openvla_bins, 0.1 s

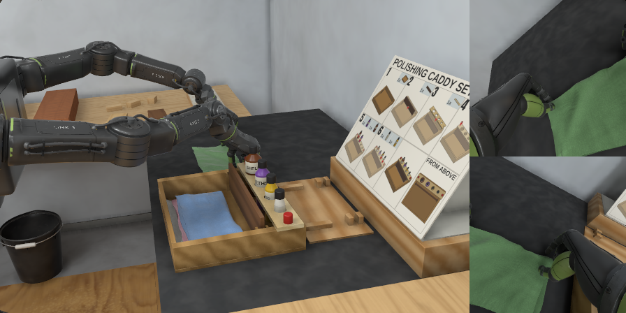R 23 28 1405, -7 79 61, 97 -8 22, 18, tips 15 24 125, 15 70 126, 7 44 74, -10 40 66, -22 39 60. L -28 -48 1585, -3 95 31, -97 5 -25, 0, tips 15 -39 125, 16 -53 126, 6 -45 63, -10 -43 56, -22 -42 51. Base. Camera 591, -5 -92 -39

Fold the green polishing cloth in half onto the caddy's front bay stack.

128 129 127 126 128 129 46 128 128 128 128 128 128 128 128 128 128 128 128 128 128 128 128 128 128 128 128 128 0 128 128 128 128 128 128 128 128 128 128 128 128 128 128 128 128 128 128
